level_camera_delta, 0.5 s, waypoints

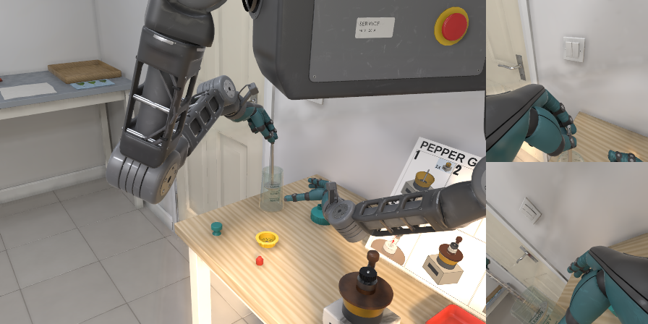R 161 546 1024, -75 24 62, 64 -1 77, 96, tips 15 -12 123, 21 106 124, 4 106 125, -13 107 122. L 80 419 1085, 56 82 -5, -17 6 -98, 1, tips 15 -38 124, 23 -54 125, 6 -54 125, -10 -43 56. Base. Camera 635, 0 41 91, 100 -1 0

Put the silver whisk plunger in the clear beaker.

Rt500500500r500500500 L503557497503500503499t500492498i499503499m500505498r500500500 B500500500
